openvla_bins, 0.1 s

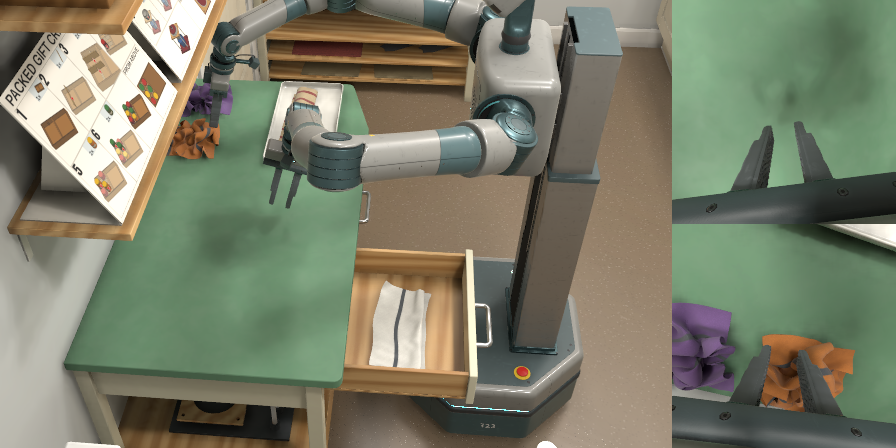R -343 -299 2275, -22 71 67, 4 69 -72, 37. L -138 -60 2006, -24 69 68, -96 -24 -10, 30. Base. Camera 2195, -2 -73 -69

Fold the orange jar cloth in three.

126 133 132 127 129 125 73 128 128 128 128 128 128 60 128 128 128
